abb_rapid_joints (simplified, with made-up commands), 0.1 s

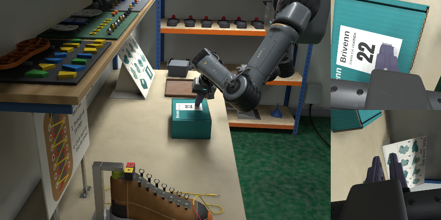R joints -29 37 -71 124 69 4 -87, 238 -129 152, 96 10 -26, 26 3 97, 16. L joints 30 31 -62 116 -66 -51 54, 351 15 105, 25 -35 -90, -97 -14 -21, 0. Torso joints 570. Base. Camera 330 1506 739, 10 -91 -41, -99 -12 1
T_ROB_R: MoveAbsJ [-29.1,37.1,-70.7,124.1,69.4,3.6,-87.3], v10, fine, tool0;
T_ROB_R: g_MoveTo 16.2;
T_ROB_L: MoveAbsJ [30.2,31.2,-62.5,116.0,-65.9,-51.3,54.0], v10, fine, tool0;
T_ROB_L: g_MoveTo 0.0;
Set_torso [569.6];
Set_base [0.0,0.0,0.0];

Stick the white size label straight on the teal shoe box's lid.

T_ROB_R: MoveAbsJ [-29.2,37.2,-70.8,124.2,69.5,3.6,-87.4], v20, fine, tool0;
T_ROB_L: MoveAbsJ [30.2,31.0,-62.5,115.6,-66.3,-51.0,54.1], v50, fine, tool0;
T_ROB_L: g_MoveTo 0.1;
Set_torso [568.8];
Set_base [-0.1,-0.1,0.0];
